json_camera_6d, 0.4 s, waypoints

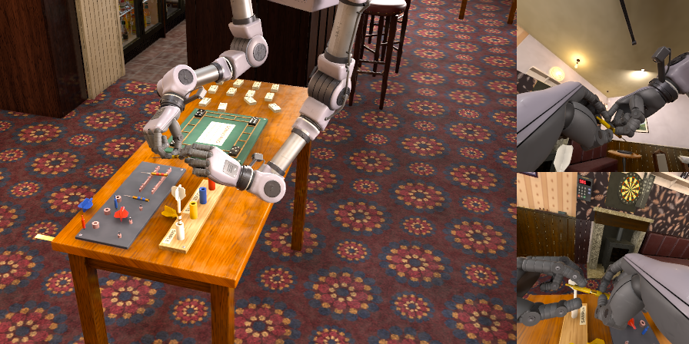R -224 -32 1477, 21 97 10, -64 21 -74, 0, tips 16 37 108, 21 54 110, 5 45 63, -12 43 56, -28 40 51. L -179 -38 1462, -94 -7 33, 26 48 84, 18, tips 15 -30 124, 22 -64 125, 5 -63 125, -11 -40 66, -27 -37 59. Base. Camera 940, 2 -85 -52
{"right": {"position": [-0.224, -0.032, 1.477], "rotation": [0.743, -0.091, -0.663, -0.636, 0.211, -0.742], "gripper": 0.000, "thumb": [0.016, 0.037, 0.108], "index": [0.021, 0.054, 0.110], "middle": [0.005, 0.045, 0.063], "ring": [-0.012, 0.043, 0.056], "little": [-0.028, 0.040, 0.051]}, "left": {"position": [-0.179, -0.038, 1.462], "rotation": [0.221, -0.873, 0.436, 0.259, 0.483, 0.836], "gripper": 0.018, "thumb": [0.015, -0.030, 0.124], "index": [0.022, -0.064, 0.125], "middle": [0.005, -0.063, 0.125], "ring": [-0.011, -0.040, 0.066], "little": [-0.027, -0.037, 0.059]}, "base": [0.000, 0.000, 0.000]}

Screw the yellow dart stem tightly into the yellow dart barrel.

{"right": {"position": [-0.224, -0.032, 1.477], "rotation": [0.743, -0.091, -0.663, -0.636, 0.210, -0.742], "gripper": 0.000, "thumb": [0.018, 0.044, 0.105], "index": [0.021, 0.048, 0.106], "middle": [0.005, 0.045, 0.064], "ring": [-0.012, 0.043, 0.056], "little": [-0.028, 0.040, 0.051]}, "left": {"position": [-0.179, -0.039, 1.461], "rotation": [0.215, -0.869, 0.445, 0.286, 0.492, 0.822], "gripper": 0.013, "thumb": [0.015, -0.034, 0.124], "index": [0.022, -0.061, 0.125], "middle": [0.005, -0.059, 0.125], "ring": [-0.011, -0.040, 0.066], "little": [-0.027, -0.038, 0.059]}, "base": [0.000, 0.000, 0.000]}
